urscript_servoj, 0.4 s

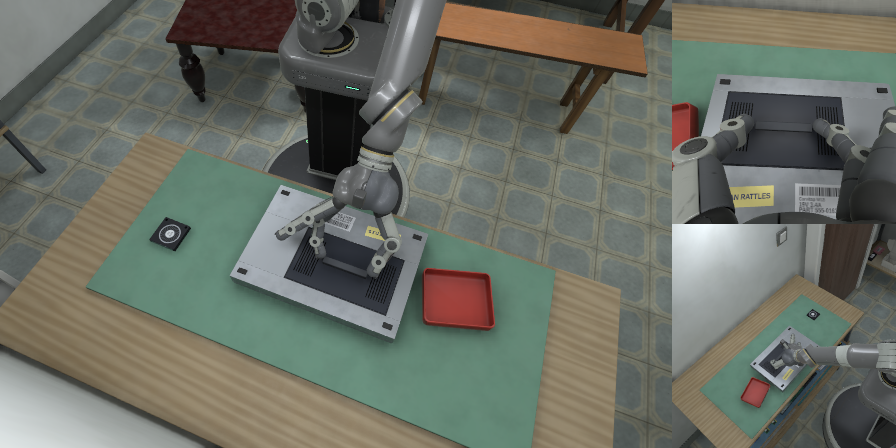R joints -83 31 -58 129 38 -1 94, 588 200 80, 67 -5 -74, -8 -100 0, 82, tips 0 -54 176, 30 125 157, 0 51 178, -30 125 157. Torso joints 674. Camera 932 271 793, -49 -14 -86, -29 96 1
servoj([-1.4442, 0.5340, -1.0113, 2.2542, 0.6628, -0.0206, 1.6372])
rq_move(118)
set_thumb([0.000, -0.054, 0.176])
set_index([0.030, 0.125, 0.157])
set_middle([0.000, 0.051, 0.178])
set_ring([-0.030, 0.125, 0.157])
set_torso([0.674])

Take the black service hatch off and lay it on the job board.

servoj([-1.4045, 0.5318, -0.9655, 2.2615, 0.6691, -0.0532, 1.6448])
rq_move(177)
set_thumb([0.000, -0.036, 0.176])
set_index([0.030, 0.124, 0.157])
set_middle([0.000, 0.039, 0.178])
set_ring([-0.030, 0.124, 0.157])
